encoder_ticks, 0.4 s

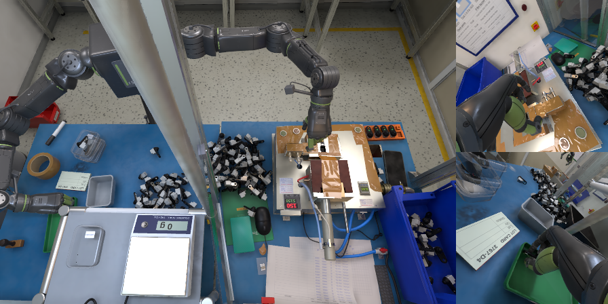R joints 57 64 -57 66 119 -87 -91, 459 -406 24, 0 9 -100, 7 99 9, 5, tips 15 32 124, 16 60 125, 6 44 74, -10 40 66, -21 38 59. L joints 104 78 -87 75 99 -74 -14, 492 523 210, -5 -3 -100, -98 20 4, 41, tips 15 -9 116, 15 -85 117, 7 -44 74, -10 -40 66, -21 -39 60. Torso joints 445. Base. Camera 837 188 1014, -41 7 -91, 23 97 -3
2696,2781,1401,2798,3400,1062,1016,5,15,32,124,16,60,125,6,44,74,-10,40,66,-21,38,59,3229,2939,1062,2898,3174,1210,1885,41,15,-9,116,15,-85,117,7,-44,74,-10,-40,66,-21,-39,60,445,0,0,2048

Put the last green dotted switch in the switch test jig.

2696,2781,1401,2798,3399,1062,1017,0,15,39,124,17,53,126,6,44,74,-10,41,65,-21,39,59,3229,2939,1062,2898,3174,1210,1885,41,15,-8,116,15,-85,117,7,-44,74,-10,-40,65,-21,-39,60,445,0,0,2048
